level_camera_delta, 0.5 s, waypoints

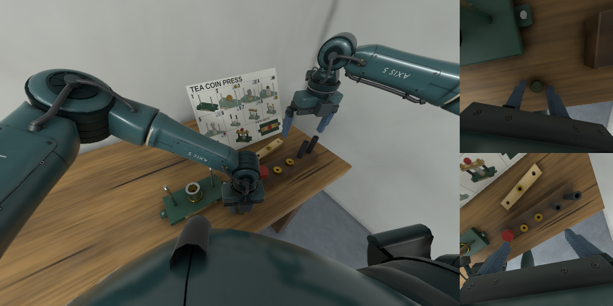R 226 293 379, 0 100 0, 98 0 18, 110. L 35 479 212, 0 100 -1, 99 0 11, 41. Base. Head -11 46. Camera 498, 0 72 69, 100 0 0

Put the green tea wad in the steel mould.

L500500500501500500485 B500500500 E500500
